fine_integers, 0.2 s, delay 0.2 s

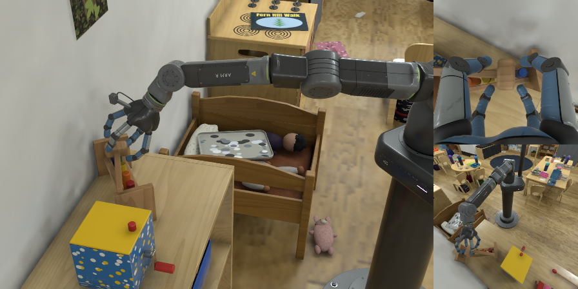R 755 -416 145, 60 -20 -77, -74 -52 -44, 71, tips 0 -44 147, 44 1 146, 1 44 147, -44 0 146. Camera 1127 735 1007, -41 -70 -59, -86 51 0
75499,-41646,14518,-24247,14579,-9922,7146,0,-4379,14685,4362,56,14635,57,4367,14687,-4388,-25,14649

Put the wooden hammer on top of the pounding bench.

72543,-40376,20658,-24243,14570,-9934,7154,0,-4435,14685,4400,44,14641,111,4392,14623,-4440,2,14629
